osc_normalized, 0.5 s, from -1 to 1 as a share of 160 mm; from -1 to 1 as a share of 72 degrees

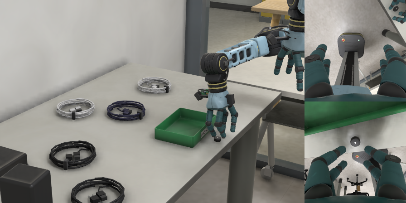R 456 -266 42, -13 17 -98, -80 -60 0, 37, tips 19 -26 131, 19 27 131, -19 27 131, -19 -27 131. L 343 -65 283, 0 0 -100, 0 -100 0, 112, tips 19 66 131, 19 -66 131, -19 -66 131, -19 66 131. Camera 1026 1110 743, -22 -90 -38, -97 23 1

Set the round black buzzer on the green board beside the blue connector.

[0.001, -0.002, -0.110, 0.000, 0.000, 0.000, 0.34, 0.000, 0.000, 0.000, 0.000, 0.000, 0.000, 0.000, 0.000, 0.000, 0.000, 0.000, 0.000, 0.000, 0.000, 0.000, 0.000, 0.000, 0.000, -1.00, 0.000, 0.000, 0.000, 0.000, 0.000, 0.000, 0.000, 0.000, 0.000, 0.000, 0.000, 0.000]
